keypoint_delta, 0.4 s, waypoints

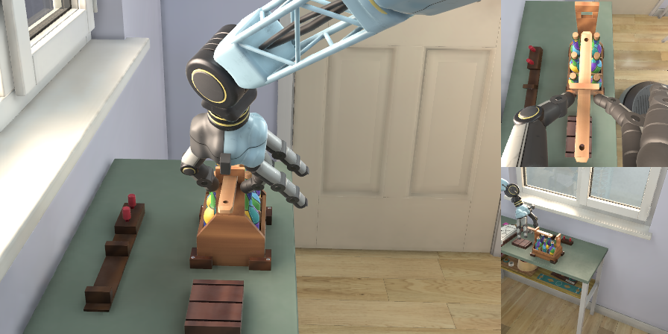R -30 494 995, -1 86 51, 100 4 -5, 34, tips 0 -30 176, 30 116 164, 0 27 178, -30 115 165. Base. Camera 670, 0 42 91, 100 -1 0

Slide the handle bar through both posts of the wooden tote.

R500500495495500500504500499t500500501i500509492m500500501r500509493 B500500500
